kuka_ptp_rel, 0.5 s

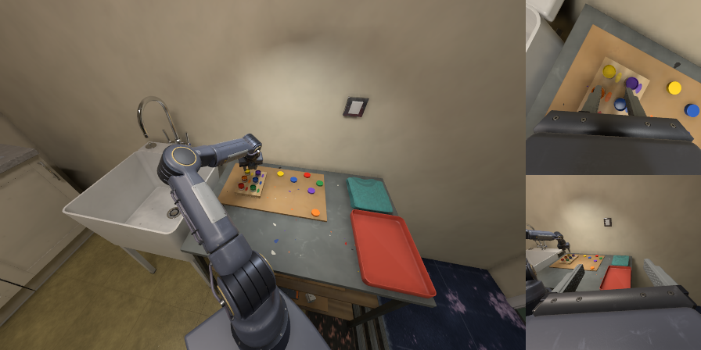R joints 8 -17 -33 110 59 88 69, 334 -287 1225, 57 81 -10, 82 -57 5, 110. L joints 96 40 71 86 101 -58 56, 353 682 912, 16 39 -91, 92 -39 0, 43. Torso joints 486. Base. Head 56 43. Camera 17 69 1506, 41 61 -68, 83 -56 0

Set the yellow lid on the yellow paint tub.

R: PTP_REL {A1 0.01, A2 0.00, A3 -0.03, A4 -0.04, A5 0.00, A6 0.06, A7 0.02}
L: PTP_REL {A1 -16.90, A2 9.07, A3 -2.40, A4 -11.35, A5 -2.94, A6 -2.88, A7 -12.81}
L: GRIP(50.6)
